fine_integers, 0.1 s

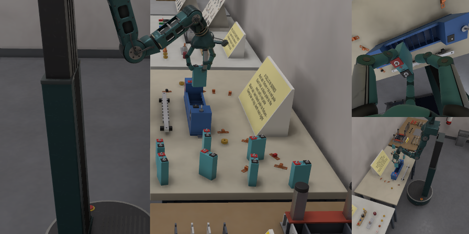R 430 131 214, -1 -1 -100, -78 -62 1, 49, tips 0 -39 153, 17 10 148, -35 20 153. Base. Camera 216 -1639 856, 6 90 -44, 100 -5 3
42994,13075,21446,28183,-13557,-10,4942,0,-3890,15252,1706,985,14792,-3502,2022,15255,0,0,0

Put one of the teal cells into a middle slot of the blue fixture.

41891,11991,20740,27237,-15529,-84,3442,0,-2484,14856,1767,1005,14824,-1597,1019,14656,-1,0,0
